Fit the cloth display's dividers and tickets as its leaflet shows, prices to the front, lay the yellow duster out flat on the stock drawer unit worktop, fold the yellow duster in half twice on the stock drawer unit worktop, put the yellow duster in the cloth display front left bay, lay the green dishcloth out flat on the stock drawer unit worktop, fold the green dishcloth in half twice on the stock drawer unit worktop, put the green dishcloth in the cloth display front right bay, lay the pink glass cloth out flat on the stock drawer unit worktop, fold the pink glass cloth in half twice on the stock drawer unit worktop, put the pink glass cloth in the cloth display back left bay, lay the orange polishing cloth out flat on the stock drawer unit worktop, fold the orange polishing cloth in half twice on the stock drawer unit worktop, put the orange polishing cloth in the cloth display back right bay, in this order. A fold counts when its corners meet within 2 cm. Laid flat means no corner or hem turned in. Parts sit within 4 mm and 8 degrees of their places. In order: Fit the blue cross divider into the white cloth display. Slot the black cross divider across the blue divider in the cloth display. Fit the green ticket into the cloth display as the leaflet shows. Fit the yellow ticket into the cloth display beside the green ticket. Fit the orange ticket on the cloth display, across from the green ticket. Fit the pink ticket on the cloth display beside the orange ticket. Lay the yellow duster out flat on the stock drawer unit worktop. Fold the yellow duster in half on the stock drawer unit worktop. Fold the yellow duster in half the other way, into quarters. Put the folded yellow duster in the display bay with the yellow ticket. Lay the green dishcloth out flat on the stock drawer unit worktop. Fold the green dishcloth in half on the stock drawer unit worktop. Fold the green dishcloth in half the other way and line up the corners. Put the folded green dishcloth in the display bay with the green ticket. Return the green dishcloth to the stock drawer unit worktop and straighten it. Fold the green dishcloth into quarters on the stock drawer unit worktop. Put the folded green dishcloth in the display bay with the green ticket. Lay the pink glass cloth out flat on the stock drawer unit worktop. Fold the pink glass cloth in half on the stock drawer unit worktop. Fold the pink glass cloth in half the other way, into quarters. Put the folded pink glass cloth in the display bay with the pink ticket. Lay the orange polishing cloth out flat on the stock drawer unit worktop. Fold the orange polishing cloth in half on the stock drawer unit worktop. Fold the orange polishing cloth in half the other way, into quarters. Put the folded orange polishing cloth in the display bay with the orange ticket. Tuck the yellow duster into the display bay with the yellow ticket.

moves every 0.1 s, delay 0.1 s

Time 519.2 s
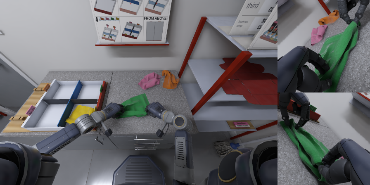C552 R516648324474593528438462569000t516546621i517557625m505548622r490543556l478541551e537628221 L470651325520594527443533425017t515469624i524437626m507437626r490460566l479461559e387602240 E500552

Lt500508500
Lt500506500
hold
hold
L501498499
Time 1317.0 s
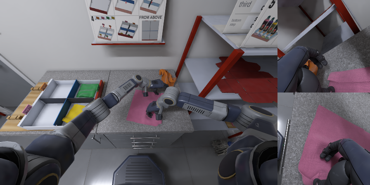C552 R527653320530594485417534544049t514515624i523578626m506579625r490541566l478539559e605590288 L545652369542590508411543484051t516487624i524421625m507421625r490460566l479461560e454603303 E500552

R500501499i500503500 L512501497
L510498497
L507495498
Ri501503500 L505491498t498499500
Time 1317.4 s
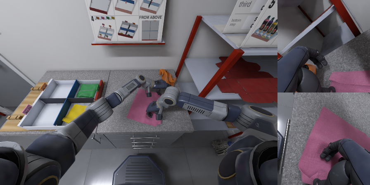C552 R527653320530594485417534544049t514515624i523578625m506579625r490541566l478539559e605590288 L549651368542590508411543484052t516488624i524421625m507421625r490460566l479461560e457602303 E500552

Ri501504500 L503487498
R500500498i501504500 L501486498t499498500
L500486497t500499500
L500488498
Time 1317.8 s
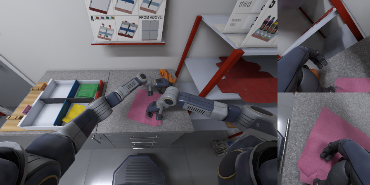C552 R527652319530594485417534544050t514515624i524580625m506579625r490541566l478539559e605590288 L550646368543590508411543484050t515486624i524421625m507421625r490460566l479461560e456601304 E500552

L500491498
L500494498
hold
L499498499
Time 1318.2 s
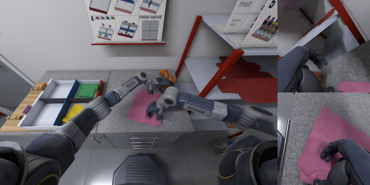C552 R527652319530594485417534544050t514515624i524580625m506579625r490541566l478539559e605590287 L550643368543590508411543484050t515486624i524421625m507421625r490460566l479461560e455601304 E500552

hold
hold
L497501498t500497500i500501500m500501500
L494503496t501492499i500503500m500504499r500500498l500500498e494501500
L491505495t500497500i500501500m500501500r499500500l501500500
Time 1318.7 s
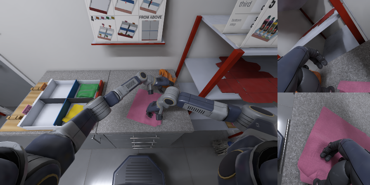C552 R527652319530594485417534544050t514515624i524580625m506579625r490541566l478539559e605590287 L549644367543590508411543484046t515483624i524422625m507422625r490460566l479461559e453601304 E500552

Ri501502501 L489505495t500492499i500505500m500504499r500500498l500500499
L489506494t500499500i500501500m500501500r500500501l500500501
L489506495t500493499i500504500m500504500r500500499l500499499
L493508496t500500501i500501500m500500501r500500501l500500501
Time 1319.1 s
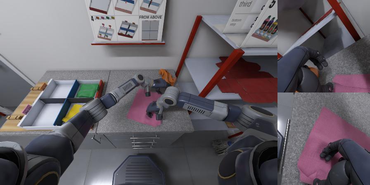C552 R527652319530594485417534544050t514515624i524579626m506579625r490541566l478539559e605590287 L546646365543590508411543484038t515478624i524425625m507425625r490460565l479461559e450603303 E500552

L496510498t500503500m500501500r500500501
L498511498i500499500
Ri500502500 L497511499t500503500
R499500499 L493506501
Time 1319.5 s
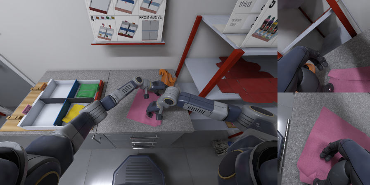C552 R527652319530594485417534544050t514515624i524579626m506579625r490541566l478539559e605590287 L544651365543590508411543484039t515480624i524426625m507426625r490460566l478461560e449605301 E500552

Ri500502499 L489501502
L486500503
R499501499 L486500503
L487499503
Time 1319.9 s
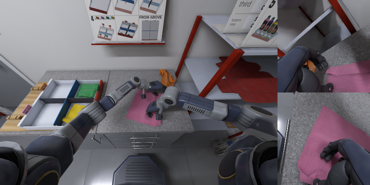C552 R527652319530594485417534544050t514515624i524580625m506579625r490541566l478539559e605590288 L539652367543590508411544484038t515479624i524426625m506426625r490460566l478461560e448606301 E500552

L486499502t500503500
L486499502t499503501m500500501
L486500502
Ri500502501 L486500501
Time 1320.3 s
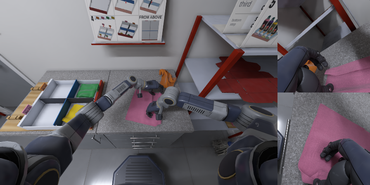C552 R527652319530594485417534544050t514515624i524580625m506579625r490541566l478539559e605590288 L533652368543590508411544484039t515480625i524426625m507426625r490460566l478461560e445607300 E500552

L487500500e492498500
L489500500t500503500
Ri501501500 L492500500
L496500500
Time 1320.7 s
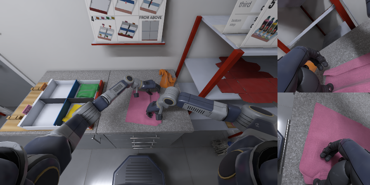C552 R527653320530594485417534544050t514515624i524579626m506579625r490541566l478539559e605590288 L529652369543590508411543484039t515480625i524426625m507426626r490460566l478461560e442607300 E500552

R500501499 Lt500504500
hold
hold
L498495498t499501500i500501500
Ri500502501 L497489496t499498500i500503500m500502499
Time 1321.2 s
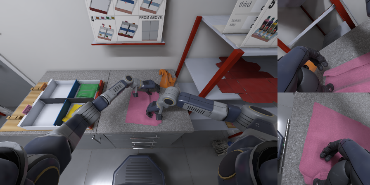C552 R527653320530594485417534544050t514515624i524579625m506579625r490541566l478539559e605590288 L528652369543590508411543484040t515481624i524426625m507426626r490460566l478461560e441607300 E500552

L495483495t500494499i500502500m500503499l500500499
L493481495500499500500t501488498i500504499m500506498r500500497l501500497
L488486491500497500500t500499500i500501500m499500500r500499500l501500500
L484493487500496500500t500496500i500503500m500502500r500500499l501500500
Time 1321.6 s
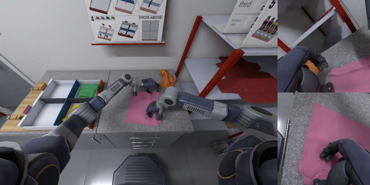C552 R527653319530594485417533544049t514515624i524579626m506579625r490541566l478539559e605590288 L527646367542590508411543483032t515476623i524428625m506429624r490460565l479461559e437607299 E500552

R500500499i500503500 L481495485500496499500t500502501i500501501m500500501r500500502l500500502
L481496485500496499500t500498500i500501500m500501500r500500501l500500501e478508484
Ri500502499 L481496485500495500500t501492498i499504499m500504499r500500498l500499498
L481496485500495500500t500501500i500501500m500500501r500500501l500499500
